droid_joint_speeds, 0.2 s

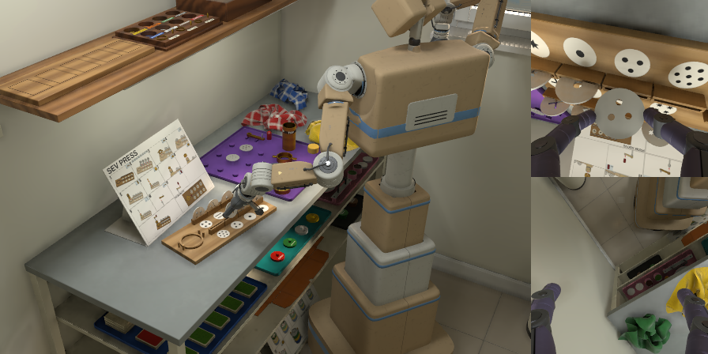R joints -31 143 20 110 -52 33 56, 360 -389 327, 0 0 -100, 0 100 0, 126, tips 0 -74 146, 0 74 147. L joints -50 19 69 93 -62 -4 -35, 101 618 80, 63 12 -76, -49 83 -27, 51, tips 0 34 146, 0 -33 147. Torso joints 664. Base. Camera -1530 1181 1285, 78 -33 -53, -39 -92 0

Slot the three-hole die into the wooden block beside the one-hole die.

[0.00, 0.00, 0.00, 0.00, 0.00, 0.00, 0.00, 0.00, 0.000, 0.000, 0.000, 0.000, 0.000, 0.000, 0.01, 0.00, -0.02, 0.00, 0.01, -0.01, 0.00, 0.71, 0.000, 0.000, 0.000, 0.000, 0.000, 0.000, 0.000, 0.000, 0.000, 0.00]
